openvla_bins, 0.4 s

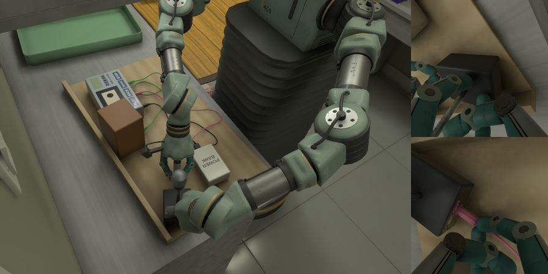R -81 118 871, -7 87 50, -8 -50 86, 12, tips 0 28 101, 6 2 143, -6 2 143. L -53 188 786, -30 22 93, 38 92 -9, 26, tips 0 -28 102, 15 -10 149, -16 -3 145. Base. Camera 1578, 10 -61 -79

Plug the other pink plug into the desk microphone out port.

128 128 128 128 128 128 44 128 128 129 145 132 133 111 132 132 128 128 128 128 128 128 42 128 128 128 128 128 128 136 116 131 128 128 128
